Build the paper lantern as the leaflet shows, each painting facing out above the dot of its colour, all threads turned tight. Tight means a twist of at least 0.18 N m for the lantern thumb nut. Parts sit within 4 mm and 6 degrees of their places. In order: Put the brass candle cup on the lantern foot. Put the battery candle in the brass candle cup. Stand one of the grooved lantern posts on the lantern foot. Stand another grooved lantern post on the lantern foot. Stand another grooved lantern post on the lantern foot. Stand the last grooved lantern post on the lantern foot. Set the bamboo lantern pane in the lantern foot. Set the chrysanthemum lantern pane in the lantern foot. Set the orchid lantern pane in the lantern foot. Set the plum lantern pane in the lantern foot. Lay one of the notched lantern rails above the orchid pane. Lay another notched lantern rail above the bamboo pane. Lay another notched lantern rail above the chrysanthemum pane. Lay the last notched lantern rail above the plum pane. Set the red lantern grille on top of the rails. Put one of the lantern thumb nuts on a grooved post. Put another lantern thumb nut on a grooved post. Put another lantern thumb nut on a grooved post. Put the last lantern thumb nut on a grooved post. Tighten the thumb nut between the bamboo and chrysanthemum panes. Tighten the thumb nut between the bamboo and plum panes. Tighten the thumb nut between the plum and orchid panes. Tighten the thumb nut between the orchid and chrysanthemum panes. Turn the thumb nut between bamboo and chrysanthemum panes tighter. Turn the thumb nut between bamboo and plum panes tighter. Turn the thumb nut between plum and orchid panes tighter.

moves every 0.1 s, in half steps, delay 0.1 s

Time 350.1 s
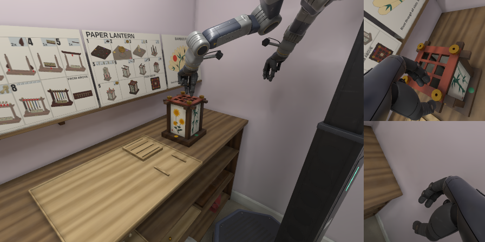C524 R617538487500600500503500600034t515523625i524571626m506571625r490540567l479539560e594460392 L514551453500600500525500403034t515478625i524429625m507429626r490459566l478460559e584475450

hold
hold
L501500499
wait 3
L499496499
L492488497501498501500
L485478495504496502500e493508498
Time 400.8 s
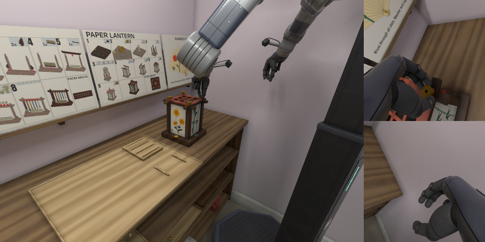C524 R617538487500600500503500600034t515523625i524571626m506571625r490540567l479539560e594460392 L531561477500600499512499401017t516470624i523438625m506438625r490460560l479460555e515504376

L504500499500572500500t500482494r500499497l500500498
L501500499499566499500
L501500499499558499500
L500500500500556500500i499509497m500508497r499499499l500499499
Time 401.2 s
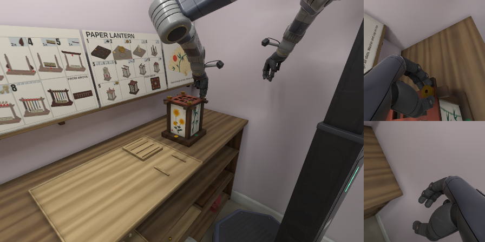C524 R617538487500600500503500600034t515523625i524571626m506571625r490540567l479539560e594461392 L531561477500600499462499407017t516470624i523438625m506438625r490459557l479460552e496484385

L501500499500560500500
L504500499501566499500
L506500497500572497500r500498499l500499499
L504500499499584499500
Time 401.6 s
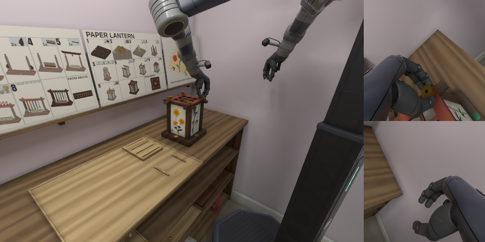C524 R617538487500600500503500600034t515523625i524571626m506571625r490540567l479539560e594460392 L531561477499600500425499434017t516470624i524438625m506438625r490458557l478459551e494480393

L504500499500594500500e519500586
L506500500500600500500
L503500500500602500500e533482608
L504500499500602500500
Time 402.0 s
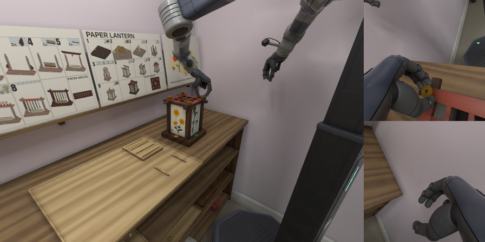C524 R617538487500600500503500600034t515523625i524571626m506571625r490540567l479539560e594461392 L531561477500600500400500500017t516470624i524438625m506438625r490457556l478458551e498481409

L504500499500600500500
L504500499500600500500e558480593
L503500500501602501500
L503500500500602503500
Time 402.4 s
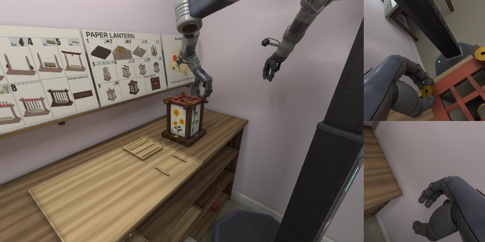C524 R617538487500600500503500600034t515523625i524571626m506571625r490540567l479539560e594460392 L531561478501600500434500575017t516470624i524438625m506438625r490457556l478458551e512476434

L501498499500598503500e549484553
L501498499499564501500
L501500499499524501500
hold
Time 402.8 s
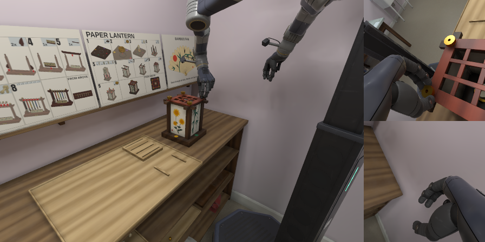C524 R617538487500600500503500600034t515523625i524571626m506571625r490540567l479539560e594460392 L531561478501600499475501597017t516469624i524438625m506438625r490457556l478458551e518473440

hold
L501498499501500501500t499490497i499505498m500505498
L501498499501496501500t500499500i500501500m500501500
L501500499501488501500t500501500i500499500m500499500
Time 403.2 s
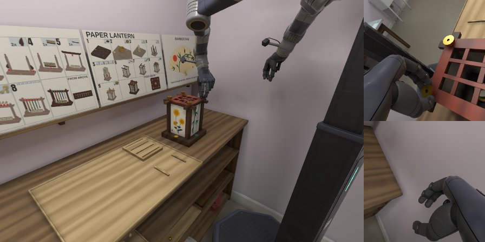C524 R617538487500600500503500600034t515523625i524571626m506571625r490540567l479539560e594460392 L531561478500600499475501597017t516470624i524437625m506437625r490457556l478458551e518473441

L503500497500474500500t500502500i500497500m500497500
L503500497500440500500t500503500i500496500m500496500
L501500499500408500500t500506500i500493500m500493500r500501502l500501501e458514451
L500498497501394501500t499506500i499495500r500502504l500502504
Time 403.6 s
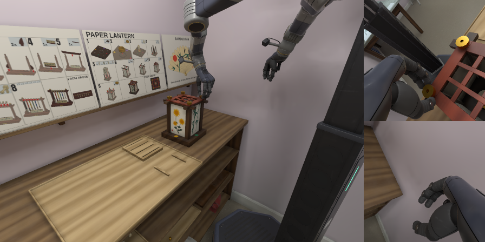C524 R618538487500600500503500600034t515523625i524571626m506571625r490540567l479539560e594460392 L531561478500600500445500583025t516474624i525433625m506433625r490457556l478458551e516475437

L500498497500392500500t499504500r500503505l501502506e439514415
L500498497500392500500t499501500r500501506l500501504
L500498497500390500500i500499500l500500502e448518393
L504498499501390501500r500500504l500500502
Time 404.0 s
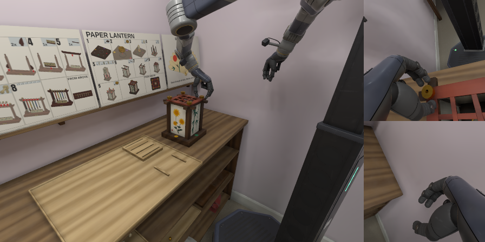C524 R617538487500600500503500600034t515523625i524571626m506571625r490540567l479539560e594460392 L531561478500600499401500516034t515478624i524429625m506429625r490460562l478460556e503479420

L504498499501394501500r500500502e471514391
L504498499503402500500r500500502
L501500499501408501500r500500501l501500501e482492427
L503498500500418500500
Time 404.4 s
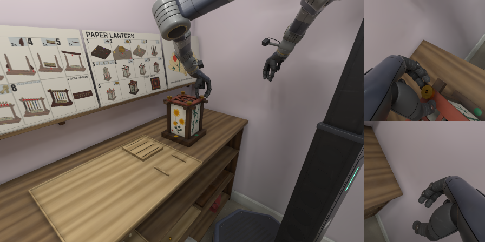C524 R617538486500600500503500600034t515523625i524571626m506571625r490540567l479539560e594460392 L531561477499600499418499442034t515478624i524428625m506429625r490459565l478460558e496482397

L504498499501434499500
L506500497501442499500l500501501e497496476
L504498499500444500500e510522472
L507498499500442500500
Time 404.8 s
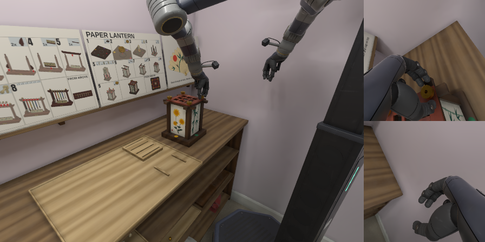C524 R617538487500600500503500600034t515523625i524571626m506571625r490540567l479539560e594460392 L531561477500600499456500410034t515478624i524428625m506429625r490460566l479461559e493478389

L504498499500440500500
L500498500501436501500
L499498501500442503500
L500498500500466503500
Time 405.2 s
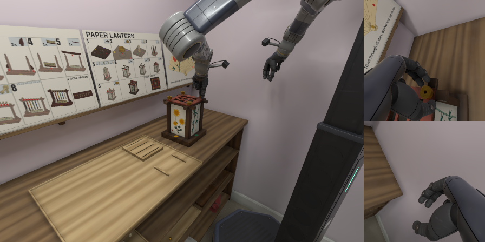C524 R617538486500600500503500600034t515523625i524571626m506571625r490540567l479539560e594460392 L531561477501600500500500400034t515478624i524428625m506429625r490460566l478461559e503494379

L500500500
hold
hold
hold
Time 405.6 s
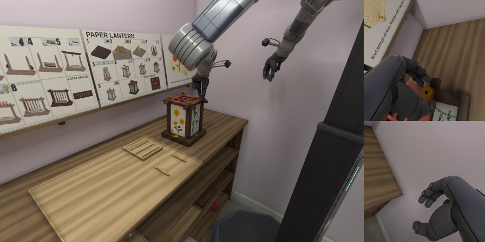C524 R617538487500600500503500600034t515523625i524571626m506571625r490540567l479539560e594460392 L531561478500600500510500400034t515478624i524428625m506429625r490460566l478461559e509500377

hold
hold
L504500499
L504500499
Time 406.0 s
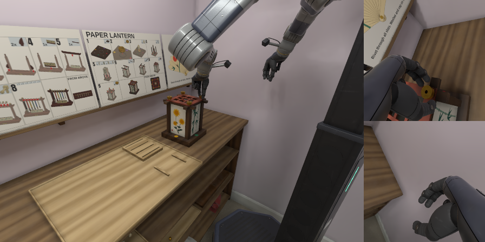C524 R617538487500600500503500600034t515523625i524571626m506571625r490540567l479539560e594460392 L531561477500600500509500400034t515478624i524428625m506429625r490460566l478461559e509500377

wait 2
Lt500496500i500505500m500505500
hold
Lt500496500i500505500m500505500
Lt500497500i500505500m500505500
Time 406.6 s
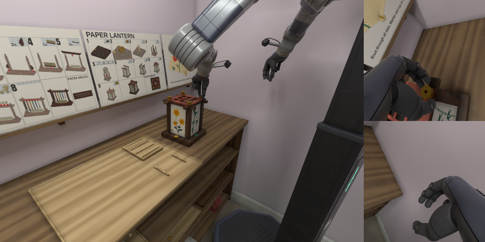C524 R617538487500600500503500600034t515523625i524571626m506571625r490540567l479539560e594460392 L531561477500600500509500400028t515475624i524432625m506432625r490460566l478461559e510500377

Lt500497500i500505500m500505500
Lt500497500i500505500m500505500
Lt500496500i500505500m500500499
Lt500501500i500505500m500499499
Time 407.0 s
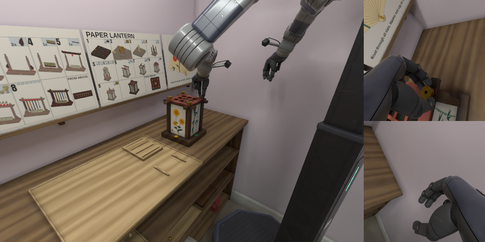C524 R617538487500600500503500600034t515523625i524571626m506571625r490540567l479539560e594460392 L531561477500600500509500400020t515472624i524438625m507437626r490460566l478461559e510500377

Lt500499500i500501500m500502499
Lt500491498i499503498m500507498r500500499l501500499
Lt501484496i498506498m499509498r500500497l501500497
Li499506498
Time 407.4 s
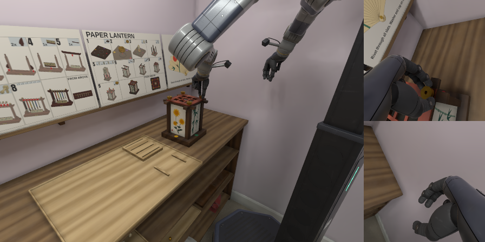C524 R617538487500600500503500600034t515523625i524571626m506571625r490540567l479539560e594460392 L531561477500600500509500400018t515472624i524440625m507437625r490460565l479461559e510500377

L501498499500504500500t501485496i499507498m499508497r500500497l501500497
L503498497500520500500r500500497l501499497
L503498497500536500500m500509497
L503498497499548499500r500500497l500500498
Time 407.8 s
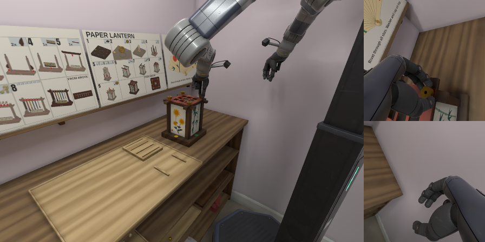C524 R617538487500600500503500600034t515523625i524571626m506571625r490540567l479539560e594460392 L531561477500600500499500400016t516471624i524441625m506438625r490460561l479460555e507498378

L501498499499554499500t500483494i498508497m500509496l500500498e436414545
L501498499500556500500t500481494i498509497m500510496r500499497e454428545
L501498499500558500500l500499498e471448543
L501498499500558500500t500481494m500510496
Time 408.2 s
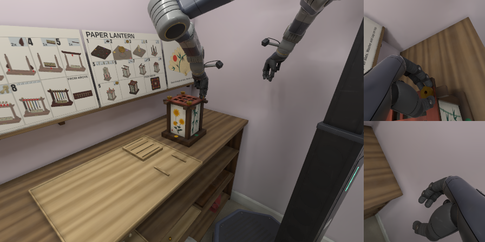C524 R617538487500600500503500600034t515523625i524571626m506571625r490540567l479539560e594461392 L531561477500600499455499411016t516470624i524441625m506438625r490459558l479460552e493479388

L501498499500558500500r499499498l500499499
L503498500500560500500l500499499e516528521
L503498500501578499500
L504498499501596499500t499481494r500498499l500499500
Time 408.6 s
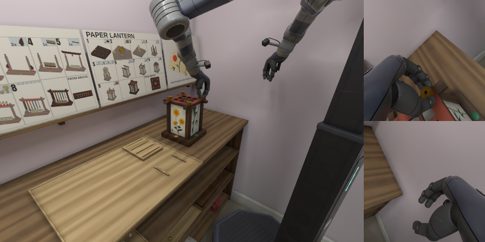C524 R617538487500600500503500600034t515523625i524571626m506571625r490540567l479539560e594460392 L531561477500600499423499436016t516470624i524441625m506438625r490458556l478459551e495481392

L504498499500604500500
L503498500500604500500
L504498502500604500500e535476615
L506498500499604501500
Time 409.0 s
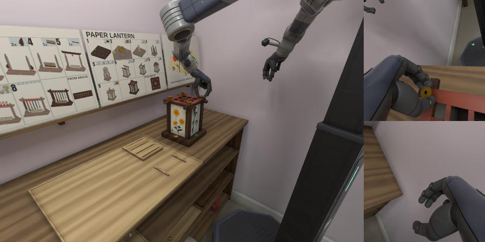C524 R617538487500600500503500600034t515523625i524571626m506571625r490540567l479539560e594461392 L531561477501600500400501508016t516470624i524441625m506438625r490457556l478458551e500482410

L504498499500604503500
L503498500501606501500e558476590
L503498500500606500500
L503496500499598501500
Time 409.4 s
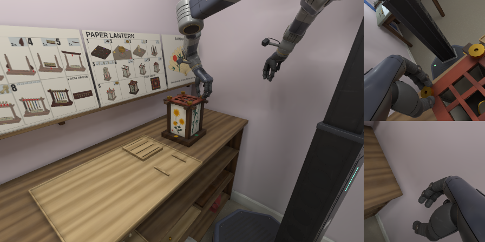C524 R617538487500600500503500600034t515523625i524571626m506571625r490540567l479539560e594460392 L531561477501600500443501582016t516470624i524441625m506438626r490457556l478458551e513476435

L503498500500562503500
L503498500
hold
hold
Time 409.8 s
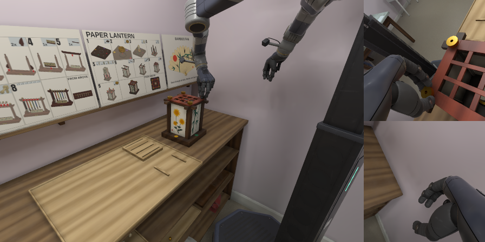C524 R617538487500600500503500600034t515523625i524571626m506571625r490540567l479539560e594460392 L531561477501600499467501594016t516470624i524441625m506438626r490457556l478458551e517475438

Lt499490498i499504499m500506498
L503498500501498501500t501500500i500499500m500501500
L503498500501488501500t500501500i500499500m500499500e497496500
L501498499500472500500t500502500i500498500m500497500
